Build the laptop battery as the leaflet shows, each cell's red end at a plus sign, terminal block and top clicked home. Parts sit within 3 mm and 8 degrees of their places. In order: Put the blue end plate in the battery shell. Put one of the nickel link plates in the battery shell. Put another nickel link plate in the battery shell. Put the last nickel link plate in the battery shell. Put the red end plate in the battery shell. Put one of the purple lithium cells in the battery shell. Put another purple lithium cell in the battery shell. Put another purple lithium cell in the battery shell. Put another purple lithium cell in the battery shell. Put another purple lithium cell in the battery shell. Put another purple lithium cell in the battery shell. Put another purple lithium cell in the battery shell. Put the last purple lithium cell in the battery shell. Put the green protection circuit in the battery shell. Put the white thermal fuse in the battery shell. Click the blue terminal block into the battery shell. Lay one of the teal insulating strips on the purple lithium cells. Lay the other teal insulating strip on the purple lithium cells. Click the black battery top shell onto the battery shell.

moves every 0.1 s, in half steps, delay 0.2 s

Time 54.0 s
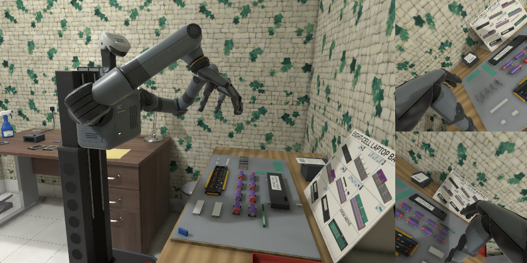C513 R516529467499600500596501473096t517487622i529606624m506607625r482607621e426521429 L538549588499600500404499527096t517513622i529394623m506393625r482393621e472553655

hold
B500500494
B500500479
R498500498 L500500498 B500500460
B500500447
R496500492 L498498492 B500500445
R498500496 B500500453
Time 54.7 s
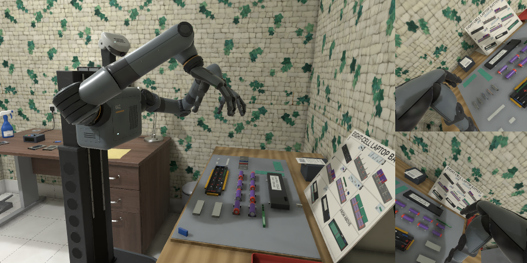C513 R504530452499600500592501461096t517487622i529606623m506607625r482607621e413521426 L542549570499600500408499539096t517513622i529394623m506393625r482393621e482553646

B500500468
L502500506 B500500488
R504498508 L502500508
hold
hold
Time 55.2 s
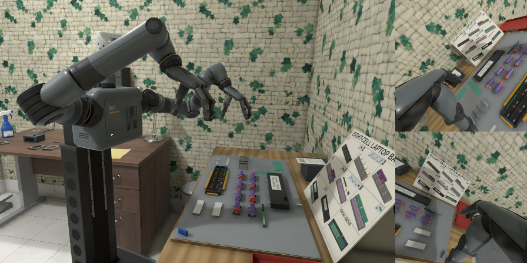C513 R496529444499600501589501454096t517487622i529606623m506607625r482607621e400521424 L542549558499600501411499546096t517513622i529394623m506393625r482393621e491553637

hold
hold
hold
hold
hold
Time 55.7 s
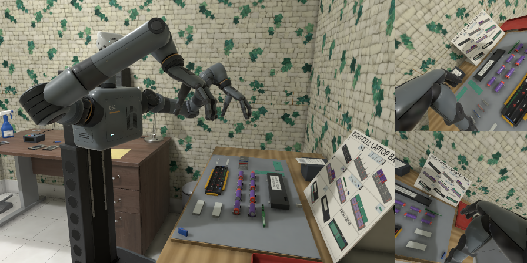C513 R496529444499600501589501454096t517487622i529606623m506607625r482607621e401521424 L542549558499600500411499546096t517513622i529394623m506393625r482393621e491553637

Lr500502501
Lr502525501
Lr505555485
Lr505560459
Lr503541446
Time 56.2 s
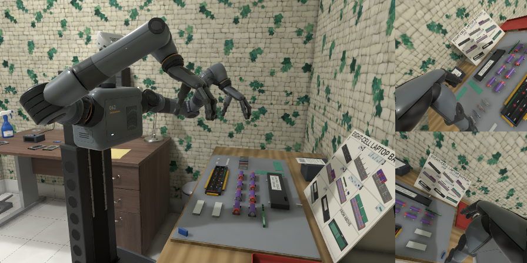C513 R496529444499600500589501454096t517487622i529606623m506607625r482607621e401521424 L542549558499600500411499546096t517513622i529394623m506393625r486433616e491553637

hold
hold
Lr500500495
hold
Re508512500
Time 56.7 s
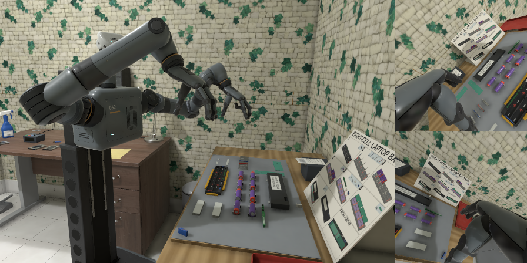C513 R496529444499600500589501454096t517487622i529606623m506607625r482607621e401521424 L542549558499600500411499546096t517513622i529394623m506393625r487460568e491553637

Re514522499
Re514524499 Lt500498501i500502501m500502500
R500490500 L502498502500506500500t500493502i499507501m500508500
R498476500 L504494504500512498500t500489502i499511501m500512500
R484462495 L508494506498522498500t500490501i499512500m500512500
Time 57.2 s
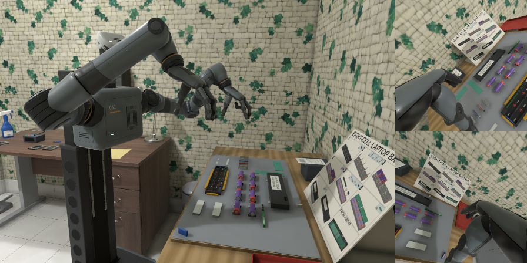C513 R496528444499600501589501454096t517487622i529606623m506607625r482607621e403525424 L543549558499600501413499549094t517509623i529399625m506398625r487460567e490553637

R465458488 L512498507498532498500t500488500i499511500m500512500
R439466475 L514502507500538498500t500490500i499512500m500512500
R412482463 L514506507500542498500t500490500i499513500m500512500
R391496454e387506492 L515510509498544498500t500488500i499512500m500512500
R385508452e370506503 L515512509498542498500t500489500i499512500m500512500
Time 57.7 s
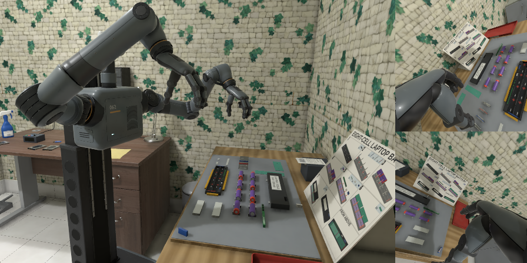C513 R483520438500600500589501454096t517487622i529606623m506607625r482607621e392522423 L546549560501600499431501572061t517494624i527416625m506415625r487460567e490556637

R410512463e385492514 L512512507498532498500t500490500i499512500m500512500
R441514477e409482521 L510510505498522498500t500491500i499512500m500512500
R457516484e433492520 L510512507498516500500t500491500i499512500m500512500
R461516484e460520508 L508510506500514500500t500490500i499506500m500511500
R457516480e474544499 L506508504500516500500t500489500i499506500m500505500
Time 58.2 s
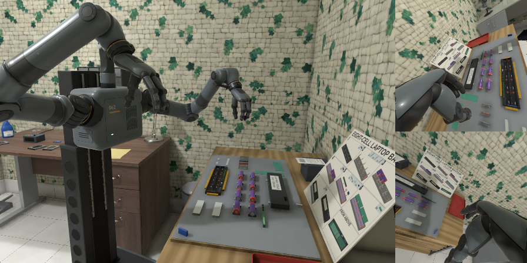C513 R460524429500600501589501454096t517487622i529606623m506607625r482607621e364520426 L550553562501600496455504589025t517478624i525436625m506435625r487460567e490559636

R438532473 L508514504500522500500t500498499i500503499
R416554465e472622502 L512524503498532498500t501489497i499508498m500506498r500500498e502504496
R414572461500502502500e451616519 L516532505498536498500t500496500i500501500m500502500r500500499e507512484
R424584466498502502500e434590536 L517538509498538500500t500492498i500503499m500504498e509514479
R445586479e440574541 L515542509498536500500t501485495i499507498m500506497r500500498
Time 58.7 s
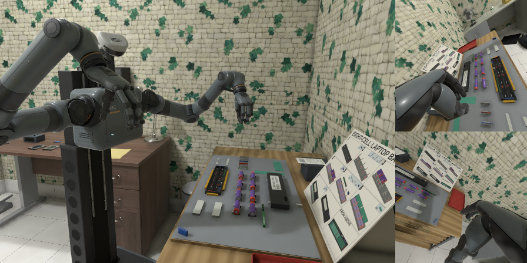C513 R444535422501600501589500454096t517487622i529606623m506607625r482607621e356545428 L553558563501600495477505597007t518467622i524443624m506442624r487460566e491561634

R467580488e460562536 L515546509498534500500t499502500i500499500m500499500r500500501
R484564493e477548527 L515554509498530500500t500497500i500501500m500501500r500500499
R494550496e489532519 L514560505498528500500t499507504i500494502m500495503r500500502
R498528498500500502500e495516510 L512562505498524500500t500504502
R500512500 L508564506500522500500m500497501
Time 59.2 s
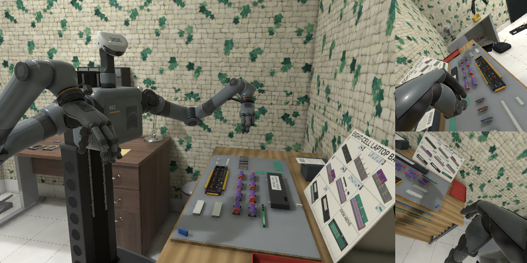C513 R435555419500600501589500454096t517487622i529606623m506607625r482607621e345561437 L557573565499600492511508599004t517463623i524442624m506442624r487460566e492564629

L506568506500518500500i500499500
L506570504500514500500
L504570502500510500500
L504568502500506498500
L502556500
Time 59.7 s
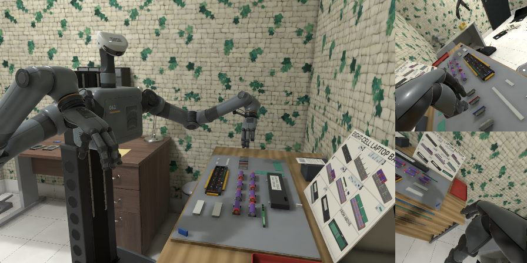C513 R435556419499600500589501454096t517487622i529606623m506607625r482607621e345562437 L558592566497600492525509596009t517466624i525440625m506440624r487460567e492569626

L500540500
L500524500500500500500
L500512500
hold
hold
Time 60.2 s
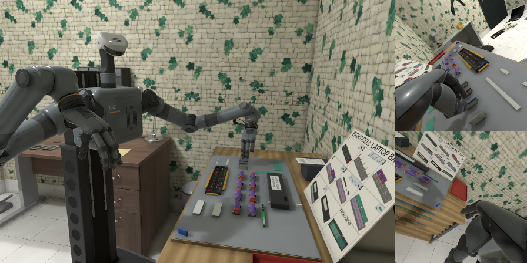C513 R435556419499600500589501454096t517487622i529606623m506607625r482607621e345562437 L558601566498600491526509596009t517466624i525440625m506440624r487460567e490572625

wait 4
L498500502
hold
hold
L502498500
L506496498502500500500
L512494497
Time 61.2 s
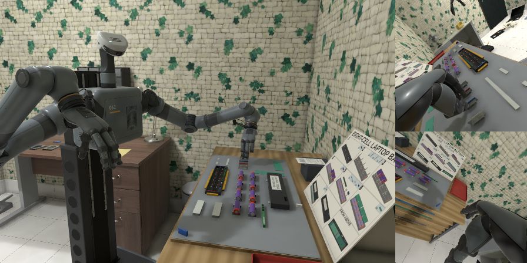C513 R435556419499600500589501454096t517487622i529606623m506607625r482607621e345562437 L558600567498600491526509596009t517466624i525440625m506440624r487460567e490572625

L522494495504500500500
L532498492508500498500
L539506490510500497500
L539516490510500497500
L528530492
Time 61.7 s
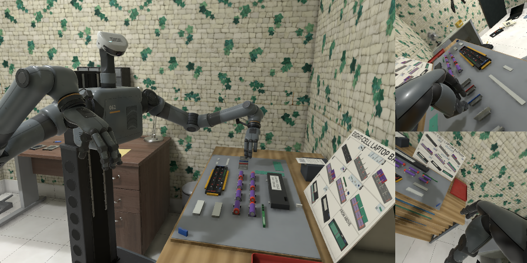C513 R435555419500600500589501454096t517487622i529606623m506607625r482607621e345562437 L564600565498600496526504596009t517466624i525440625m506440624r487460567e495568619

L510538497502500498500
L502534502
L500524502
L500512500
hold
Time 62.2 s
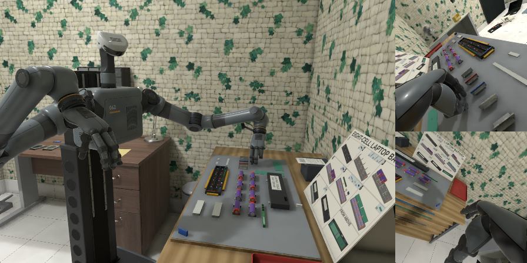C513 R435555419500600500589501454096t517487622i529606623m506607625r482607621e345562437 L569608564500600500526500596009t517466624i525440625m506440624r487460567e497568615

hold
hold
L500500500
L500490500
L500472500
L494458500
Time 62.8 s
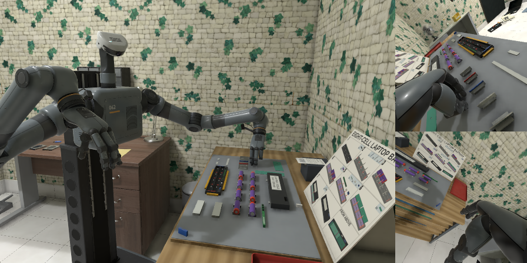C513 R435556419500600500589501454096t517487622i529606623m506607625r482607621e345562437 L569608564500600500526500596009t517466624i525440625m506440624r487460567e497568615

L470468508494500502500
L451486513488500503500
L451506515488500503500
L463518512492500502500
R500500500 L478526505
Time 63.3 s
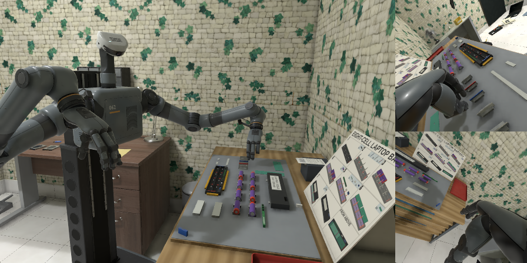C513 R435556419499600501589501454096t517487622i529606623m506607625r482607621e345562437 L562601566499600495526505596009t517466624i525440625m506440624r487460567e492572623

L494526500498502502500t500497500i500503500m500502500
L500518500t500495500i500505500m500505500
Lt500495500
L500502500t500495500i500505500m500505500
Lt500495500i500505500m500501500
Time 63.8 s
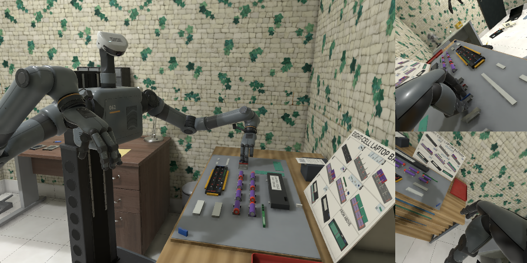C513 R435556419499600500589501454096t517487622i529606623m506607625r482607621e345562437 L558607567497600492527509596003t517463624i524443625m506443625r487460567e489574625

Lt500494498i500504499m500503499
Lt502481492i499509496m500509495r500500497
Lt504470484i499515492m500515491
Lt505469483i499518491m500517490r500500497
L500500502t505469484i498519491m500518490r500500497
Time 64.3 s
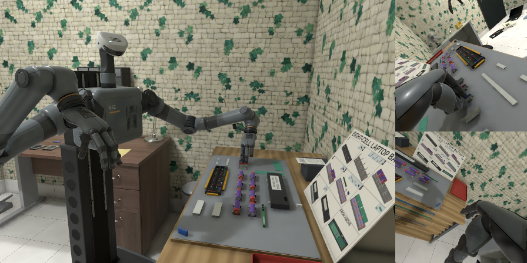C513 R435556419500600500589501454096t517487622i529606623m506607625r482607621e345562437 L558606567497600492527509596000t517458623i524445625m506445625r487460565e489574625

L500492502r500500497
L500480502r500500497
L498460502m500518489r500500497
L492450496500500500500
R500500500 L471454484500500504500t505471484i498520491r500499497
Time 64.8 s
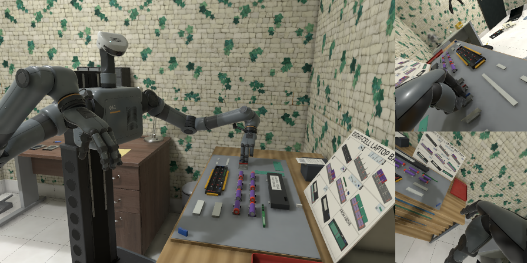C513 R435555419499600500589501454096t517487622i529606623m506607625r482607621e345562437 L558602567497600492527509596000t516457622i524445625m506446625r487460560e489573625

L448464467502500506500
R500500500 L427478456503500510500
R498500500 L415488449501500510500m500516490r500499499
L415500451501500510500
L425510456501500510500
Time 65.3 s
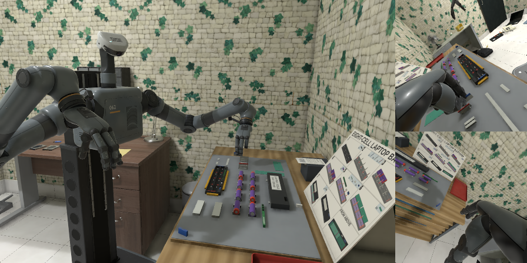C513 R435556419499600500589501454096t517487622i529606623m506607625r482607621e345562437 L545594559492599493526509596000t516457622i524446625m506446624r487459558e486575628

L440520463500502508500
L456528472500500506500e486512507
L475530485500500504500e490508505
L490526497
L498518498
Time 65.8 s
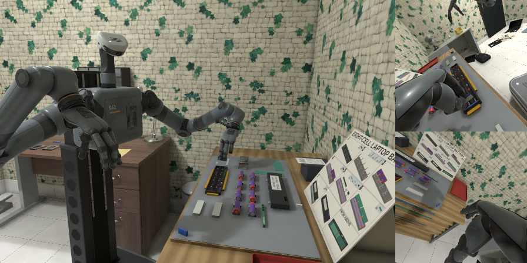C513 R435556419499600501589501454096t517487622i529606623m506607625r482607621e345562437 L528599549486599494525509596000t516457622i524446625m506446624r487458557e481580630

hold
hold
hold
L500504502496500504500
L502510502494500506500
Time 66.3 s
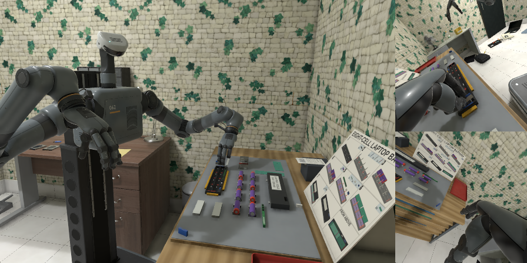C513 R435556419499600500589501454096t517487622i529606623m506607625r482607621e345562437 L527602549486599494526509596000t516457622i524446625m506446624r487458557e480581630

L502510500496500504500
L500508500
L500506502
L500504506
L500504508
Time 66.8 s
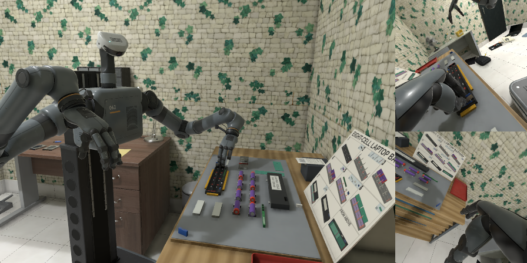C513 R435556419500600500589501454096t517487622i529606623m506607625r482607621e345562437 L527604549483598491525513596000t516457622i524446625m506446624r487458557e480582630

L503504510500500500500
L504504508t506471485i498521490r500499499
L506502504
L508500500
L510500495
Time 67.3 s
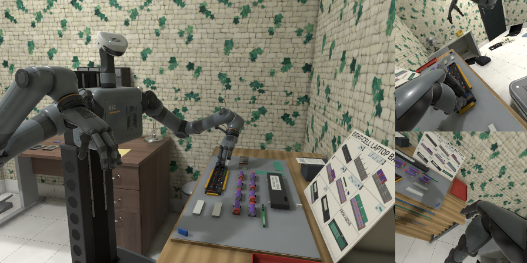C513 R435556419500600501589501454096t517487622i529606623m506607625r482607621e345562437 L528604550482598491525513596000t517457622i524446625m506446624r486457557e479582630

R502498502 L508500494500506498500
L504500492500508494500
L502500494497498488500
R500502498 L500500496495486484500
L500500500495482484500
